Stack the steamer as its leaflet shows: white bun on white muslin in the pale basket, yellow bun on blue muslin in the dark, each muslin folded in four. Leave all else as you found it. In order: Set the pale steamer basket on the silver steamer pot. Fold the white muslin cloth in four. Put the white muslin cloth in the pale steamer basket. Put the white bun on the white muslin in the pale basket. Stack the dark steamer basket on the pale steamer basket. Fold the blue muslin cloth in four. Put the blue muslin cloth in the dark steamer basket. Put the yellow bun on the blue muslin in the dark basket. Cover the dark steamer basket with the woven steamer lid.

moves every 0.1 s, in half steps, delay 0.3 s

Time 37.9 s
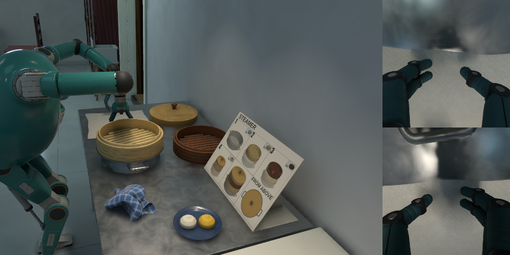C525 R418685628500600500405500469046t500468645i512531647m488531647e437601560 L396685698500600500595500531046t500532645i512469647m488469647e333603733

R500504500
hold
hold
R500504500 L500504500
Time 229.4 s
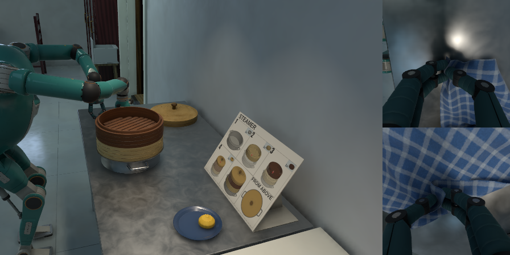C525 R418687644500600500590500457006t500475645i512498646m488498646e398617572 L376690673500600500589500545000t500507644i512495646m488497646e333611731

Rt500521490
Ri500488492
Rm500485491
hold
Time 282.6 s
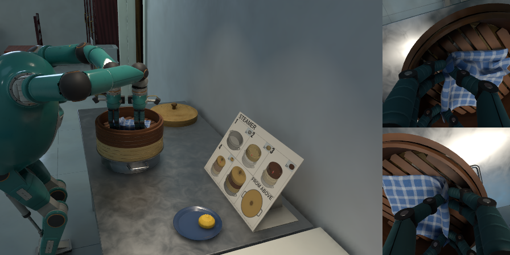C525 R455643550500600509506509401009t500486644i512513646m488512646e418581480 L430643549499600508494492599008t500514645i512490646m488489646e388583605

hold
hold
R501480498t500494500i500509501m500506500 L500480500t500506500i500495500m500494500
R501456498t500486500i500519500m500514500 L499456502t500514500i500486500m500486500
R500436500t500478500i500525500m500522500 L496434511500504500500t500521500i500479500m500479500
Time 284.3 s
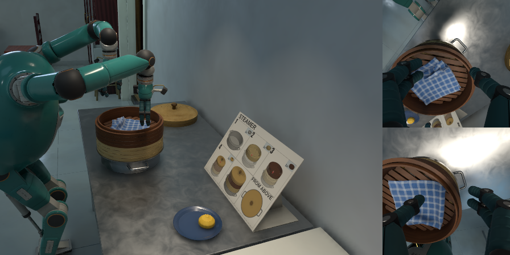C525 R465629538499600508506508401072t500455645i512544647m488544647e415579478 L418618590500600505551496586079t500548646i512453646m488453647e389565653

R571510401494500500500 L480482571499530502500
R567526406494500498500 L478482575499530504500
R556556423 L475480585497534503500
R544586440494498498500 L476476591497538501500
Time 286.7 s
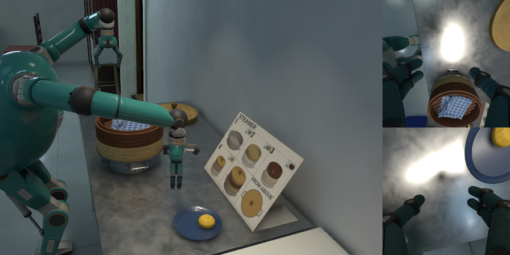C525 R496669494500600500508500400072t500455645i512544647m488544647e423594483 L404604642500600500596500528079t500548646i512453646m488453647e362567700

B509477500
B511472500
B512469500
B513467500
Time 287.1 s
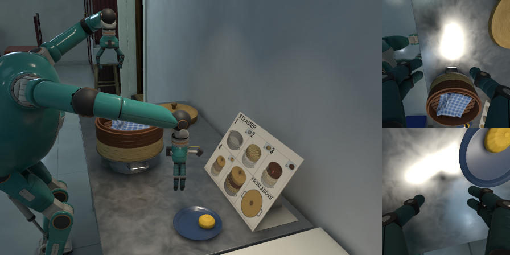C525 R500668490500600500508500400072t500455645i512544647m488544647e426594480 L407604638500600500596500528079t500548646i512453646m488453647e365567697

B514466499
B514466499
B513468500
B512470500
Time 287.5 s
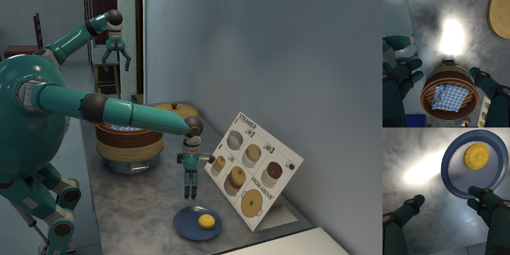C525 R510668479500600500508500400072t500455645i512544647m488544647e436594469 L418604626500600500596500528079t500548646i512453646m488453647e374567686

B511473500
B509477500
B507483500
B505489500
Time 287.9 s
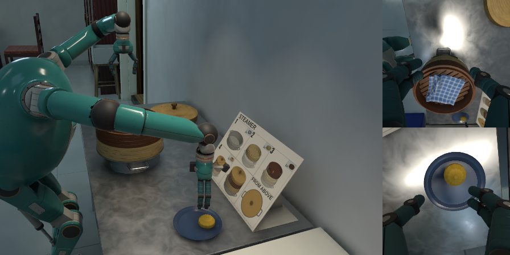C525 R520669467500600500508500400072t500455645i512544647m488544647e447594458 L428604615500600500596500528079t500548646i512453646m488453647e385567675

hold
hold
hold
hold
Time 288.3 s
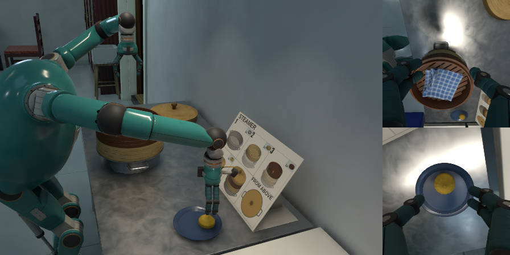C525 R526669462500600501508501400072t500455645i512544647m488544647e453594451 L433604610500600500596500528079t500549646i512453646m488453647e391567668

hold
R500518500
R499536502
R499554504
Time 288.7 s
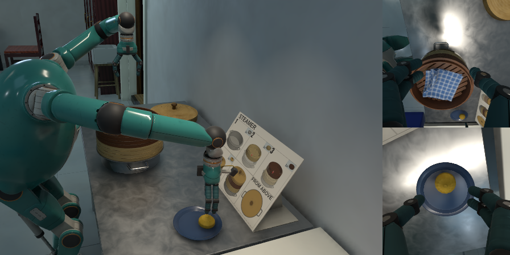C525 R525668462500600500508500400072t500455645i512544647m488544647e453594451 L433604610500600500596500528079t500548646i512453646m488453647e391567669

R501566504
R501562503
R499552502
R500540500498500499500
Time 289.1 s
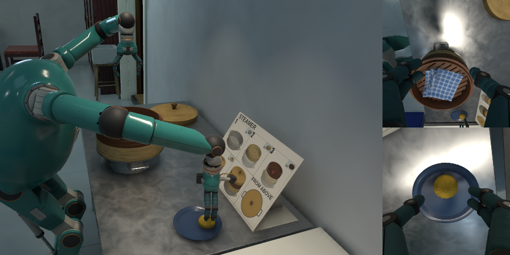C525 R525678463500600500508500400072t500455645i512544647m488544647e454597452 L433604610500600500596500528079t500548646i512453646m488453647e391567668

R499532502
R500518500
hold
hold
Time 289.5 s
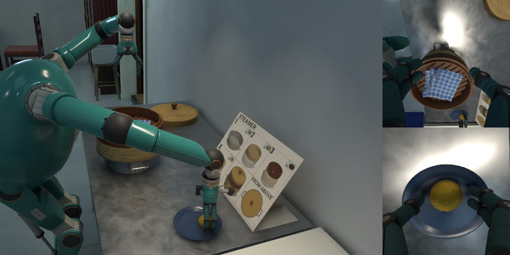C525 R525688463500600500508500400072t500455645i512544647m488544647e456603454 L433604610500600500596500528079t500548646i512453646m488453647e391567668

Rt500504500i500496500m500496500
Rt500505500i500495500m500495500
Rt500505500
Rt500505500i500495500m500495500
Rt500505500i500495500m500495500
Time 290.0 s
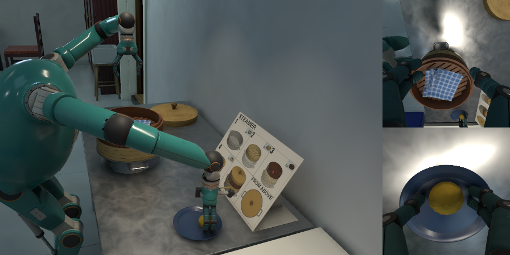C525 R525690463500600499508499400070t500456645i512543647m488543647e456604454 L433604610500600500596500528079t500548646i512453646m488453647e391567668

Rt500505500i500495500m500495500
Rt500505500i500495500m500495500
Rt500505500i500495500m500495500
Rt500505500i500495500m500495500
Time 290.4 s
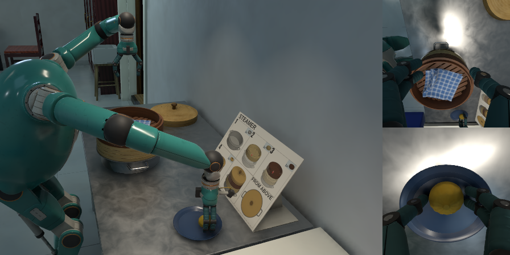C525 R525690463500600500508500400059t500462646i512538647m488537647e456604454 L433604610500600500596500528079t500548646i512453646m488453647e391567668

Rt500501500i500495500m500499500
Rt500502500i500498500m500498500
Rt500506499i500496499m500496499
hold
Rt500507499i500496499m500495499
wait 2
R500482500
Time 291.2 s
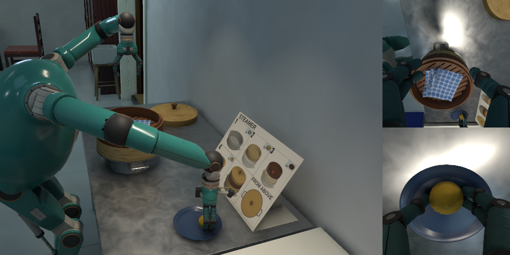C525 R525690463500600500508500400050t500465645i512532647m488532646e456604454 L433604610500600500596500528079t500548646i512453646m488453647e391567668

R499460502
R494436511t500506499i500495500m500495500
R485420520
R472416535
R464418547
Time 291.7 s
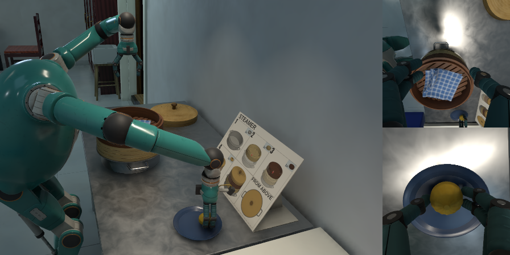C525 R525686463500600500508500400048t500467646i512532647m488532646e455601453 L433604610500600500596500528079t500548646i512453646m488453647e391567668

R460418553
R460418554501500503500e478460489
R458420554
R457420556t500507499i500495499m500495499
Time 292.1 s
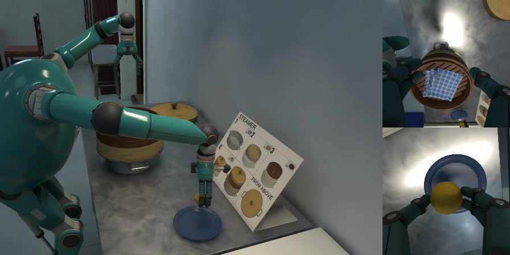C525 R519668471501600499508499400047t500467645i512531647m488531647e450592448 L433604610500600500596500528079t500548646i512453646m488453647e391567668

R459420556
R459420556502500501500
R457420556
R457424558
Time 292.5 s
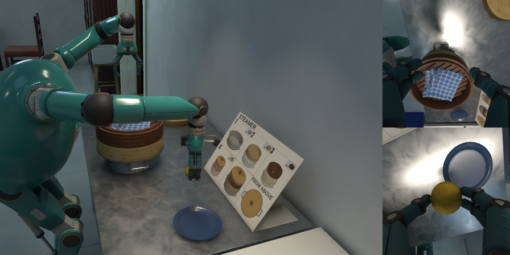C525 R510650482500600499508499400046t500468645i512531647m488531647e445584445 L433604610500600500596500528079t500548646i512453646m488453647e391567668

R452438565
R446454573
R439472579e510480520
R436488585501500503500
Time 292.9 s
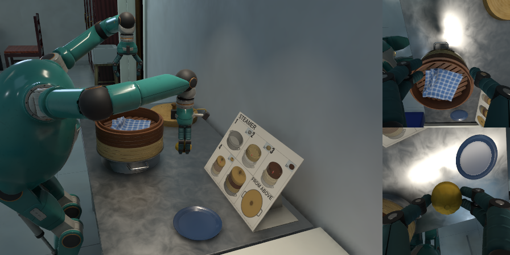C525 R500632495501600500508500400045t500469645i512530647m488530647e444580446 L433604610500600500596500528079t500548646i512453646m488453647e391567668

R436498585
R436502585
R436500585
R436498585
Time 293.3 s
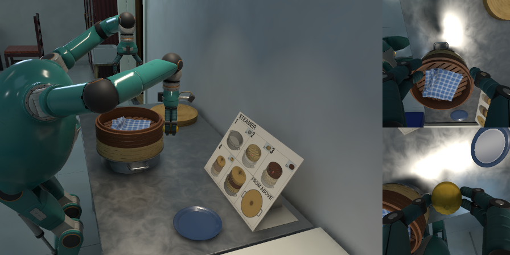C525 R487625512500600500508500400044t500469645i512530647m488530647e446576450 L433604610500600500596500528079t500548646i512453646m488453647e391567668

R436498585e529482555
R436500585e527478561
R436500585
R436502585
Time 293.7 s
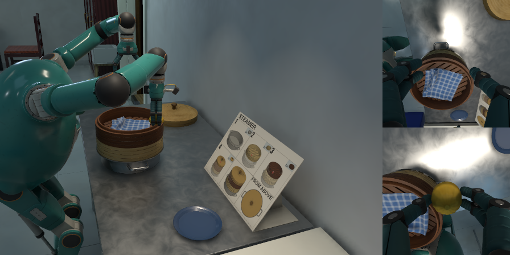C525 R474625528500600499508499400044t500469645i512530647m488530647e452574459 L433604610500600500596500528079t500548646i512453646m488453647e391567668

R436500585
R436504583
R449518568e514490569
R464534547e510498549
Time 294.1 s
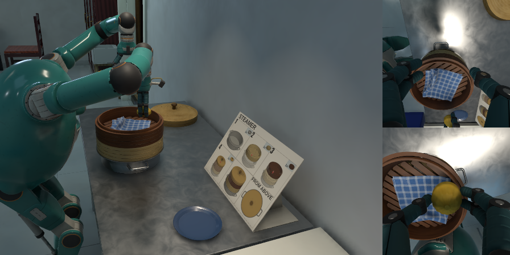C525 R460625546500600499508499400044t500469645i512530647m488530647e458570474 L433604610500600500596500528079t500549646i512453646m488453647e391567668

R482540524
R494536506
R500520500
hold
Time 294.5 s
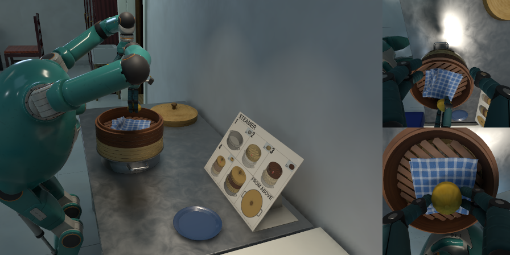C525 R446629563500600499508499400044t500469645i512530647m488530647e462568490 L433604610500600500596500528079t500548646i512453646m488453647e391567668

hold
hold
R500520500
R501540498
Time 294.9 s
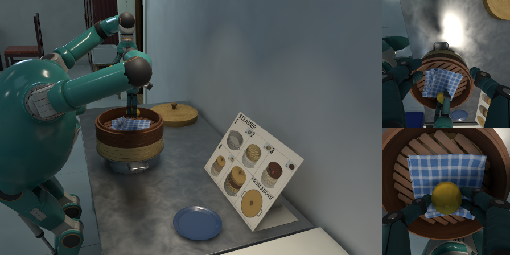C525 R446634564500600500508500400044t500469645i512530647m488530647e463570492 L433604610500600500596500528079t500548646i512453646m488453647e391567668

R503554499
R502558501
R500548500
R500534500
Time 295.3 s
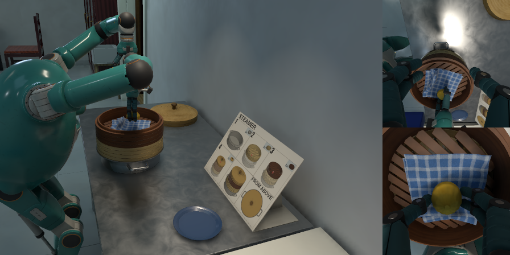C525 R446640564500600500508500400044t500469645i512530647m488530647e464572492 L433604610500600500596500528079t500548646i512453646m488453647e391567668

R500518500
hold
hold
Rt500504499i500497499m500497499
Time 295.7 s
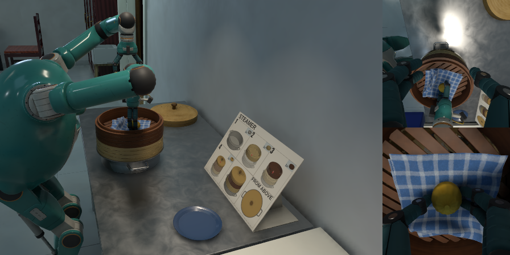C525 R446650564500600500508500400044t500469645i512530647m488530647e466578493 L433604610500600500596500528079t500548646i512453646m488453647e391567668

Rt500501500i500499500m500499500
Rt500499500i500501500m500501500
Rt500498500i500502500m500502500
Rt500497500i500504500m500504500
Rt500496500i500505500m500505500
Rt500489500i500512500m500511500
Rt500490500i500510500m500510500
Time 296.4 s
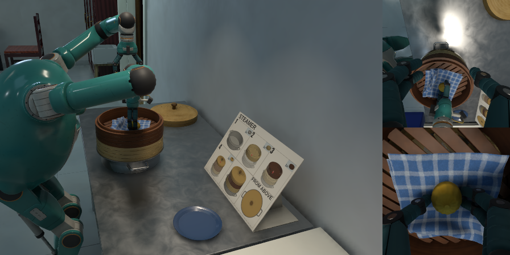C525 R446650564500600500508500400048t500467646i512532647m488532647e466578493 L433604610500600500596500528079t500548646i512453646m488453647e391567668

hold
hold
hold
hold
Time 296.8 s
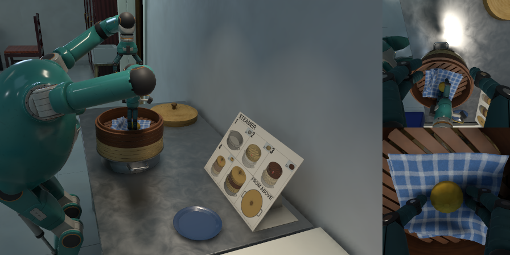C525 R446650564500600500508500400065t500458646i512541647m488540647e466578493 L433604610500600500596500528079t500548646i512453646m488453647e391567668

R500480500t500504500i500496500m500496500e496484499 Lt500495500i500505500m500504500
R500458500t500512500i500488500m500488500e489472494 Lm500505500
R496442499499496502500t500512500m500488500 Lt500495500i500505500
R491440495497492503500t500512500i500488500m500488500 Li500505500m500505500
R480456490493478508500t500512500i500488500m500488500 Lt500496500i500505500m500505500
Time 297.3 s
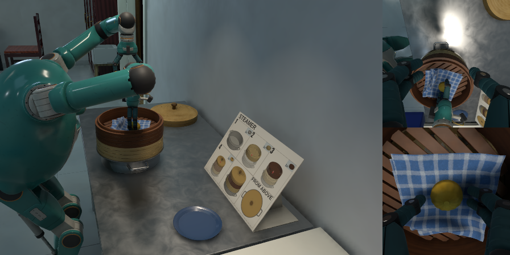C525 R446648564500600500508500400069t500456646i512543647m488543647e466577493 L433604610500600500596500528077t500548646i512453646m488453647e391567668

R471480487491464516500t500512500i500487500m500488500 Lt500496500
R465496485488456519500t500513500i500487500m500488500 Li500503500
R463502484488456519500m500491500 L501500503t500488498i500509499m500509499
R462504482488456519500t500508497i500494498m500494498 L500506519500498500500t500496500i500503500m500503500
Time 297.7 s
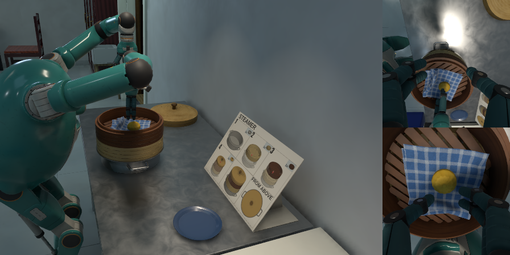C525 R443636563497600497516498401040t500471646i512528647m488528647e463572492 L433604610500600500596500528066t500543646i512460646m488459647e391567668

R462506482488458519500t500503500i500496500m500497500 L501512538500496500500t500501500i500499500m500499500
R466520481491466516500t500506498i500495499m500496499e505514516 L503520558500496500500
R473536479492474512500t500514494i500489496m500489496 L504524573500494500500
R483544476496486507500t500501500i500499500m500499500 L503526578500494500500m500499500
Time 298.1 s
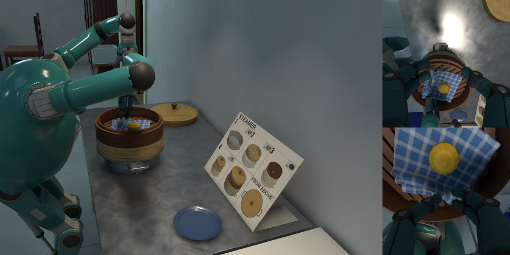C525 R434636558484597483552494415013t500485644i512515646m488516646e465575496 L433605613500600500596500529051t500534645i512466646m488465646e390568669

R493542475t500506498i500494498m500495498 L504526579500494500500
R499530470t500492504i500504502m500503502 L504528579500494500500
R502516467m500502502 L504528581503494499500
R503508470 L502526580503494499500
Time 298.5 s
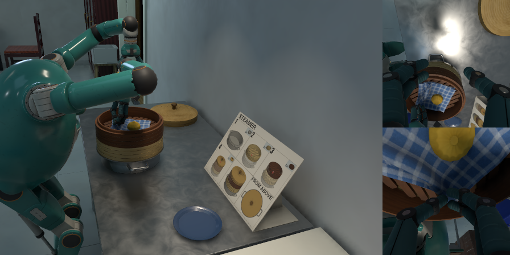C525 R429644553480595476566495425000t500492642i512509645m488510645e467579498 L434610629500600499595501533058t500538645i512463646m488462647e383573677

R502504475i500502501 L503526578500492500500
R502484488 L504528579500492500500
R503462499 L504530579502494501500e471510512
R503448505 L503532578502494501500e474510511
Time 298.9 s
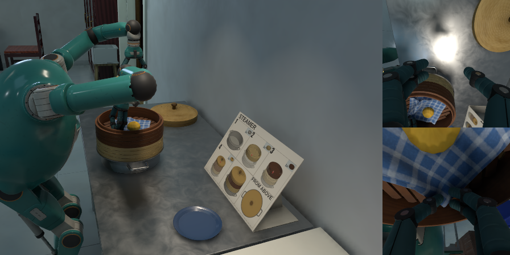C525 R429647547480595477565495425008t500487645i512512646m488512646e467582491 L435616644500600500593500536058t500538645i512463646m488462647e373577683

R505442504498502499500 L503536576500494500500e478514510
R518434495497518495500 L504540575500494500500e481514509
R532428485497538489500 L504540575503492499500e481510507
R545444470497560482500 L502540572503492499500e486510506
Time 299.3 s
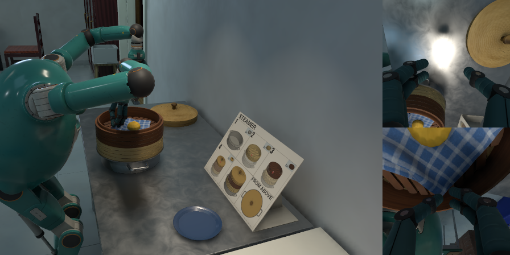C525 R430639546480595477565495424009t500486645i512512646m488513647e465578489 L436623664500600499591501542058t500538645i512463646m488462647e367580686

R552466460496574478500 L503542570500494500500e492516506
R558478457497580476500 L503544570500494500500
R557480459498582479500 L504546573503494499500
R558484457500582481500e465492439 L504544573503494499500
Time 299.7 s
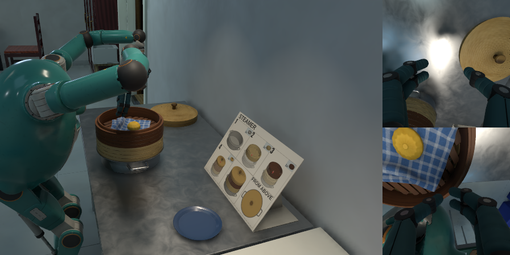C525 R438626541483597481534488407009t500486645i512512646m488513647e461571480 L436632680500600500588501547058t500538645i512463646m488462647e363583687

R558488455500584481500 L502544572500492500500
R560492456502584482500 L503544570500492500500
R559498458503582484500 L503544570502494501500
R558502457504582487500 L504544568503494499500
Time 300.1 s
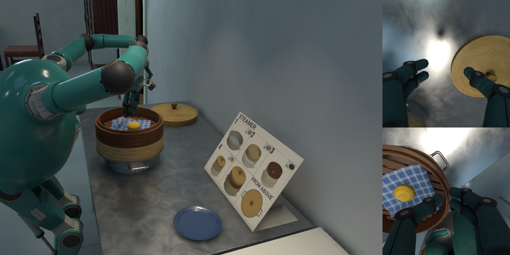C525 R451622532489599489471487405009t500486645i512512646m488513647e453568465 L437642696500600500586500551058t500538645i512463646m488462647e363587688

R555500459506578489500 L503540564501494498500
R542500467505560491500 L503530551500496500500
R528500479504540493500e485500483 L501520536502498501500
R514500490501520496500 L500512519
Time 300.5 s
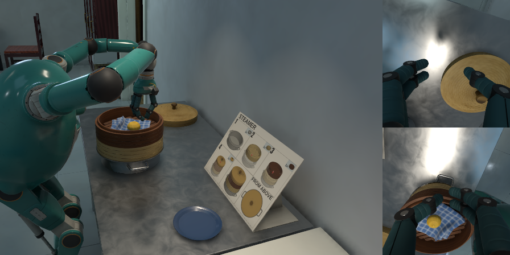C525 R464621523496600497419495442009t500486645i512512646m488513647e447571454 L438652712500600499583500555058t500538645i512463646m488462647e367592688

hold
R500502500500500500500
R500500500500500500500
hold
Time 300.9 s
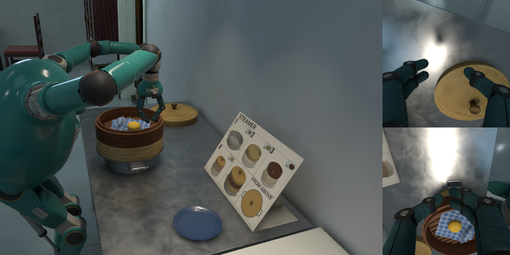C525 R469621519500600500406500465009t500486645i512512646m488513647e443571450 L438656718500600500582500557058t500538645i512463646m488462647e370595688

hold
B499502497
B498507487
B498514474
B497521461
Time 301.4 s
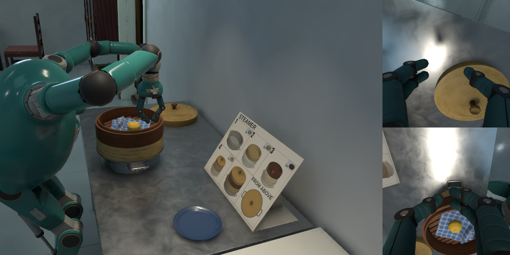C525 R469621519500600500406500465009t500486645i512512646m488513647e444571450 L439656718500600500582500557058t500538645i512463646m488462647e370595688

B495526450
B495530442
B495532438
B495533437
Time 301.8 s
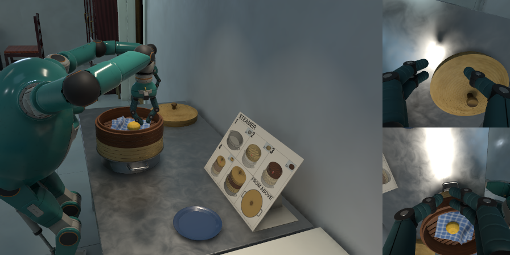C525 R463621515500600500404500473009t500486645i512512646m488513647e433571448 L450656716500600500587500549058t500538645i512463646m488462647e378595691

B495532439
B495529444
B496524453
B497518464
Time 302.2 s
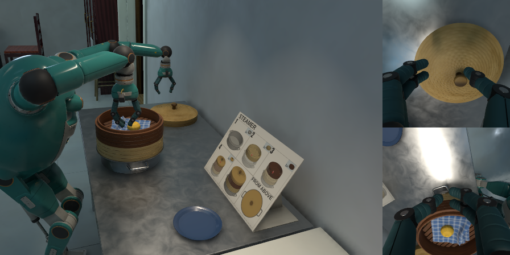C525 R447621507500600500400500492009t500486645i512512646m488513647e406571447 L473656707500600500595500531058t500538645i512463646m488462647e397595696

B498512476
B499505489
hold
hold
